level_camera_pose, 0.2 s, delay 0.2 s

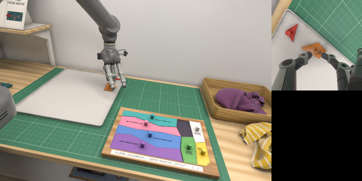R -108 427 834, 2 100 -5, 46 -5 -89, 29, tips 0 -28 176, 30 125 157, 0 25 178, -30 123 158. Camera 485, 4 50 86, 100 -8 0
R473607458502600495546495411029t500500500i500500500m500500500r500500500

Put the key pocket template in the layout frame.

R473612458502600495546495411018t500506500i500499501m500494500r500501499
